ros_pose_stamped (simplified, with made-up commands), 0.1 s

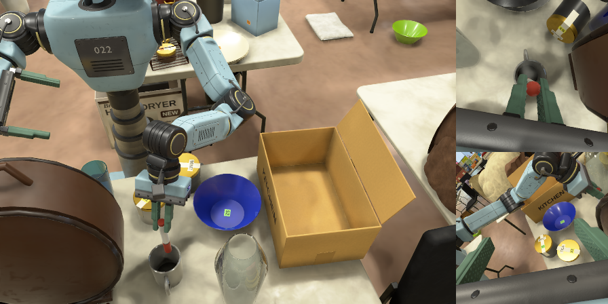R 421 -71 452, -1 92 -39, 91 -15 -39, 110. L 600 133 235, 40 -15 -90, -35 -94 0, 15. Camera 1060 217 967, -67 10 -74, 14 99 0
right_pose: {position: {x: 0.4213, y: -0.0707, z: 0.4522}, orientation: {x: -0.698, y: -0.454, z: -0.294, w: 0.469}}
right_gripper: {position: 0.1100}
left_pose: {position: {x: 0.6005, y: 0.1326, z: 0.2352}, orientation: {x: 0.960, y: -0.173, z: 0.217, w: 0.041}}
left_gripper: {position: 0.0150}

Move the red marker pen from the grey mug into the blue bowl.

right_pose: {position: {x: 0.4213, y: -0.0706, z: 0.4523}, orientation: {x: -0.698, y: -0.454, z: -0.294, w: 0.469}}
left_pose: {position: {x: 0.5959, y: 0.1364, z: 0.2432}, orientation: {x: 0.960, y: -0.173, z: 0.217, w: 0.041}}
left_gripper: {position: 0.0000}
